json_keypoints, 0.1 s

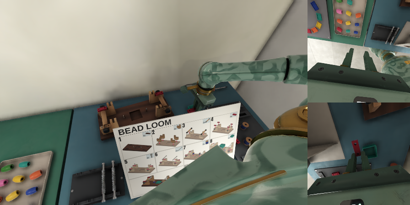R 337 -414 93, 0 0 -100, 98 -21 0, 15. L 342 311 310, -7 1 -100, -35 -94 2, 32. Base. Head -31 50. Camera 106 -39 608, 55 -32 -77, -51 -86 0
{"right": {"points": [337.3, -414.1, 213.5, 319.6, -410.1, 93.5, 354.1, -417.6, 93.4]}, "left": {"points": [350.6, 310.6, 429.7, 333.2, 287.1, 310.5, 351.3, 335.4, 309.5]}, "base": [0.0, 0.0, 0.000], "head": [-0.535, 0.881]}

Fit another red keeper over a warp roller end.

{"right": {"points": [383.1, -368.1, 221.0, 373.7, -365.3, 101.0, 393.6, -369.2, 101.1]}, "left": {"points": [350.6, 310.8, 429.7, 333.1, 287.2, 310.5, 351.2, 335.5, 309.5]}, "head": [-0.537, 0.879]}
